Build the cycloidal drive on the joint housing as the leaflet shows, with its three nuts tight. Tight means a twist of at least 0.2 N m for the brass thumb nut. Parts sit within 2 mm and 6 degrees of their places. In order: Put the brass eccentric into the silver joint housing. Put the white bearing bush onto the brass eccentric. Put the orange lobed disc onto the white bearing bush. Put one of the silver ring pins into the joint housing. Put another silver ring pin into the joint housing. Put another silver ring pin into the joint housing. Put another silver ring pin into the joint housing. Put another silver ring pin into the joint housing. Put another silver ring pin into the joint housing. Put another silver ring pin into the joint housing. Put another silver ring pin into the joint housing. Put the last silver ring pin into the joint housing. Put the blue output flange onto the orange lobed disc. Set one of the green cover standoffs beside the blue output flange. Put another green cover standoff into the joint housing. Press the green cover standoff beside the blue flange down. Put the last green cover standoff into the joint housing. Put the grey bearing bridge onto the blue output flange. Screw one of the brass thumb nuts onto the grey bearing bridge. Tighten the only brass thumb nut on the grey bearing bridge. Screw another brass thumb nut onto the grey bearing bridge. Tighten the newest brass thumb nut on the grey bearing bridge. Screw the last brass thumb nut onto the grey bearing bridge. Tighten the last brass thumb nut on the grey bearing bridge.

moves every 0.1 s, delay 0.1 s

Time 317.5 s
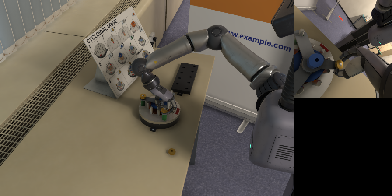C538 R522704495500600499593500462035t512516604i520563605m505563605r492534556e567635512

Rt501504501i500496500m500496500
Ri500495500m500495500
Rt501504500i500495500m500495500
Rt500505500i500495500m500495500
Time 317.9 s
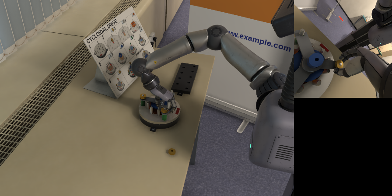C538 R522704495500600500593500462027t513519605i520559605m505559605r492534556e567635512

Rt500506500i500495500m500495500
Rt500502500i500495500m500495500
Rt500499500i500495500m500499500
Rt500508498i499497499m500496498
Rt502522493i498492497m500491496r500500498
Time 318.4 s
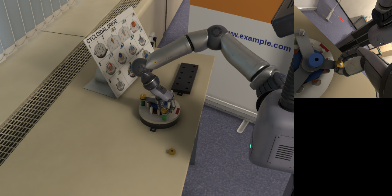C538 R522704495500600500593500462022t513520605i520554606m505555605r492534556e567635512

Rt503533486i498486494m500486493
R501499499500501500500t504534485i498484494m499485493r500500497
R501499499500508500500m499484493
R501499499500517500500r500500498
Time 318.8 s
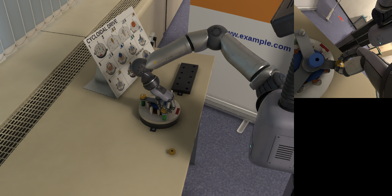C538 R522704495500600500590500457018t513523604i521553605m504554605r492534553e568635512

R501499498500523500500r500500498
R501499499500525500500r500500498
R501499499500525500500
R501499498500525500500m500484492r500500498
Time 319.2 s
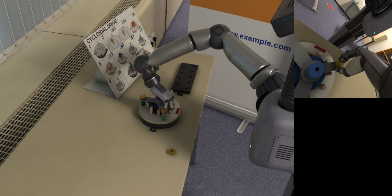C538 R522704496500600500576500435017t509524604i521552605m504555605r492534551e571636515

R501499498500525500500
R500499498500524500500t511532486m500483492r500500498
R500499498500517500500
Rt515532486r500501498
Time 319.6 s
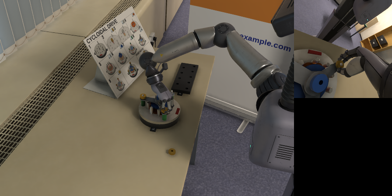C538 R523704496500600500555500416016t504524603i521551605m504555605r492534549e576636518

hold
Rt517532486
hold
R499498498500502501500t518532485r500501499
R499499498500510501500
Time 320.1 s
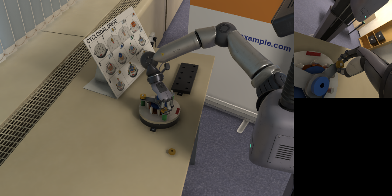C538 R523704495500600500553500415016t505524603i521551605m504555605r492535547e576636519

R500499498500518500500t519533484i496486494
R500499498500517500500e513503508
R502499500t518532485i496482493m501486493
hold
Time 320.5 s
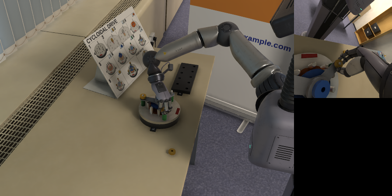C538 R522704495500600499538500407016t507525603i521554605m504552604r492536546e579636521

hold
Rt518532484i494481491
R504499501500502500500
R504499501500510500500
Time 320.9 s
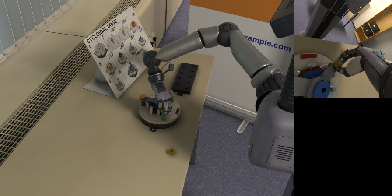C538 R521704495499600499537500407016t508525604i517555605m506552604r492536546e580637521

R505499501501517500500t518532484i500481493
R506499502501515500500
R508499502500508499500t506530486i502484494
R509499502500503499500
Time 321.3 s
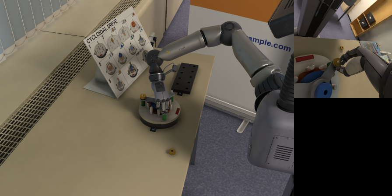C538 R520704495499600500521500402011t510527603i517555605m505546602r492536546e583636522

hold
hold
Rt508518493i500487496m500495498
Rt503498501i500497499m500498499
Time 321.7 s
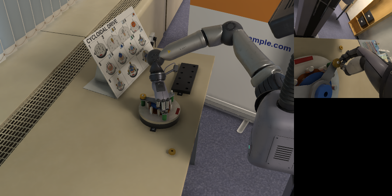C538 R520704494498600500520500402000t505539599i518554605m505546602r492536546e584636523

Rt501490503i500502500m500501500
Rt501489503i499503500m500502500
Rt501488503i499504500m500504500
Rt501488503i499504500m501505500
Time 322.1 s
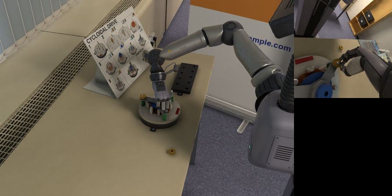C538 R520703495498600500520500402008t505533600i517558605m504548602r492536546e584636523

Rt505482504i501509500m501513502r500499504
Rt508483503i502509500m501516503r500499505
Rt506490502i502504500m502518504r500499506
Rt503498501i502498500m502514502r500499505
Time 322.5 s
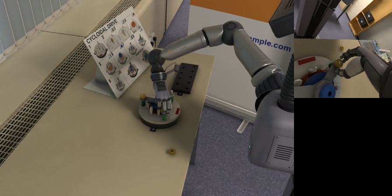C538 R523704496499600500520500402038t511514604i519566605m505563605r492535551e585636523

R499500498500496500500t501502500m500502501r500499504
R498500498500478500500m500496500
R500500499501458500500m499494500
R501499499501444500500r500500501
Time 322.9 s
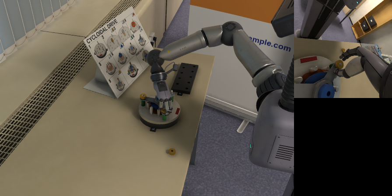C538 R522704495499600500542500409035t512516604i520563605m506564605r492534555e579636521

R500499498500440499500
R500499498500439499500
R500499499500439499500
R500499499500439500500
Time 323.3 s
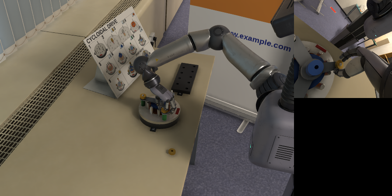C538 R522704495500600499593500463034t512516604i520563605m505563605r492534555e567636513

R500499499500442500500
R500499498501455500500
R500498499501471500500
hold
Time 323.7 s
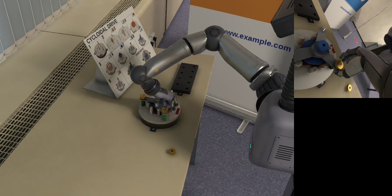C538 R522704495500600500598500521034t512516604i520563605m505563605r492534555e564634509

R500499499500495500500
hold
Rt500503500i500496500m500496500
Rt500504500i500495500m500495500
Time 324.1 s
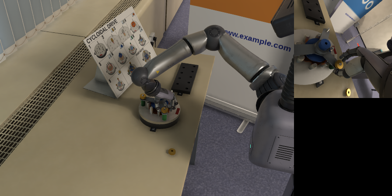C538 R522704495500600500597500525031t512517604i520561605m505561605r492534555e564634508

Rm500495500
Rt500504500i500495500m500495500
Ri500495500m500495500
Rt500501500i500495500m500495500
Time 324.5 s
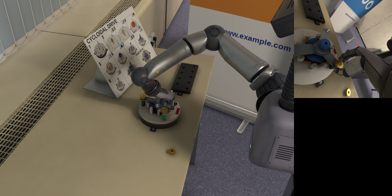C538 R522704495500600500597500525023t512520604i520556605m505556606r492534555e564634508

R501499499500502500500i500499500m500499500
R501500499500508500500t501512497i499495498m500494497r500500499
R500500499500515500500t503525492i498489496m500489495r500500497
R500500499500520500500t504533486i498485494m499485492
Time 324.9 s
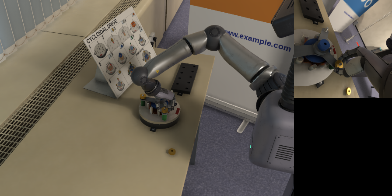C538 R522704495500600499599500517020t512521604i520554605m505554605r492534555e564634509

R500499499500522500500i498486495m499485493
R501499498500522500500t505532487i498485495m499484493r500500498
R501499498500523500500r500500498
R501499499500523500500t507531487r500500498
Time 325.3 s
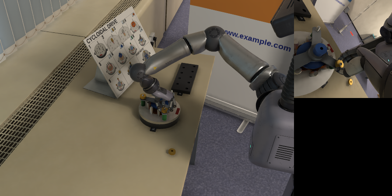C538 R522704495500600499599500489018t509523604i521553605m505554605r492534552e565635510

R501499499500521500500m500483492r500500498
R501499498500514500500
Rt512531487r500500498
hold
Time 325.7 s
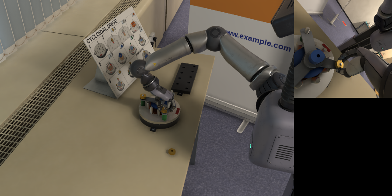C538 R522704495500600499596499471017t507523604i521552605m507555605r492534550e566636512

hold
R500499499501511500500t513531486r500501499
R500499499501519500500
R500499499500517501500t514532486r500501499
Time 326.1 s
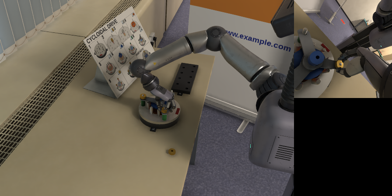C538 R522704495501600500592499461017t507523603i521552605m508555605r492535548e567636512

R500499499500509501500
Rt517531486m496481491r500501499
hold
R500499498500501500500t518532485
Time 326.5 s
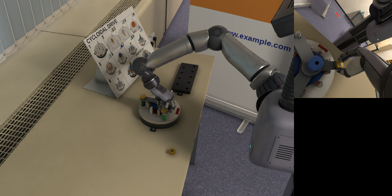C538 R522704495500600500589500454017t506524603i522552605m504555605r492536547e568636513

R500499498500503500500
R501499499500511500500t517532485i495484493m502486493
R502499502500518500500
R503499503500516500500t514531485i496481492m501489495
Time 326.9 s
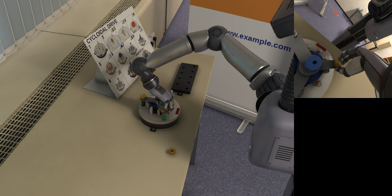C538 R521704494500600499584500446016t511524604i520555605m505551604r492536547e569637514

hold
hold
hold
Rt511523491i497485495m500494497
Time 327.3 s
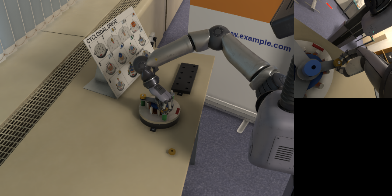C538 R521704494500600499580500440014t511524604i521555605m504548604r492536547e570637515

R504497505t504508498i499495499m500498499
R504489504t500499500i500501500m500501500
R504482503t500498500i500502500m500502500
R505479497t501497500i500503500m500502500
R505484488t501498500i500501500m501502499r500500501
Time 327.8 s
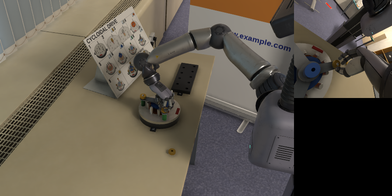C538 R522699495500600499579500439018t511523604i521557606m504550604r492536547e571635515

R504494474500499500500t501491501i500509500m501512501r500499504
R505504464501498500500t501490501i499509500m501514501
R507513455500497500500t501491501m501512501r500499505
R508520450500496500500m501507500r500499504
